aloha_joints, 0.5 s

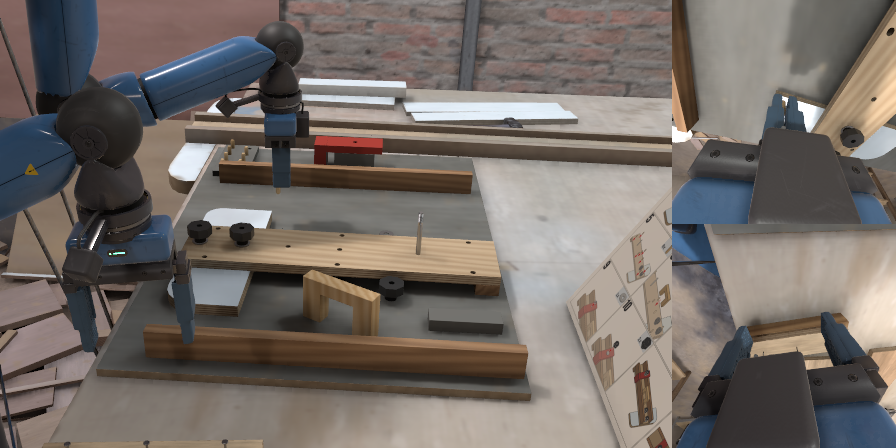R joints -13 -17 133 0 -113 -95, 321 -160 948, 6 1 -100, 95 31 6, 90. L joints 32 -11 119 -1 -107 -17, 321 367 897, 0 1 -100, 26 -97 -1, 7. Torso joints 758. Base. Camera 654 -749 1411, -19 87 -46, 98 22 2
[0.553, -0.187, 2.070, -0.012, -1.876, -0.292, 0.07, -0.229, -0.288, 2.317, -0.002, -1.970, -1.658, 0.96, 0.758, 0.000, 0.000, 0.000]

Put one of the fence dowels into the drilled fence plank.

[0.298, -0.467, 2.259, -0.003, -1.794, -0.024, 0.00, -0.230, -0.286, 2.315, -0.002, -1.970, -1.657, 0.96, 0.758, 0.000, 0.000, 0.000]
